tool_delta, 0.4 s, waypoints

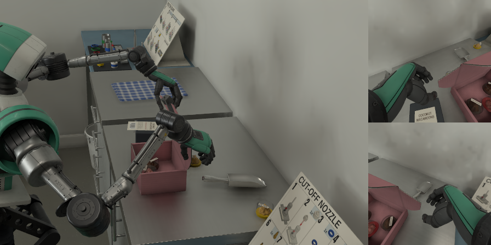R 58 802 1473, -11 91 40, 96 -1 29, 32, tips 15 23 125, 21 70 125, 4 70 125, -12 71 122, -28 73 109. L -31 802 1843, 7 91 -42, -98 0 -18, 32, tips 15 -23 124, 21 -71 125, 4 -70 125, -13 -71 121, -27 -73 109. Base. Camera 1851, 2 43 91, 100 -4 0

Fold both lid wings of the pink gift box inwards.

R521501510498500504490t500506500i500496500m500495500r500494500l500494500 L521498510502499496489t500495500i500506500m500506500r500504500l500506500 B500500500
